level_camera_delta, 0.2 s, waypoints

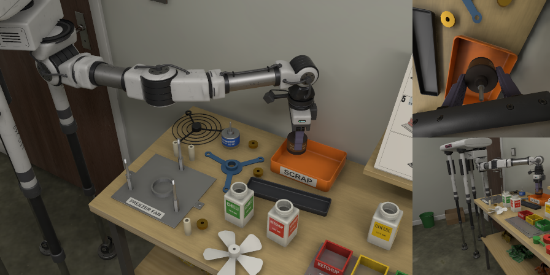R 216 905 1056, 0 100 -1, 4 1 100, 55. Base. Camera 998, -3 64 76, 100 5 0

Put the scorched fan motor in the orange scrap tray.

R498526501500500500490 B500500500
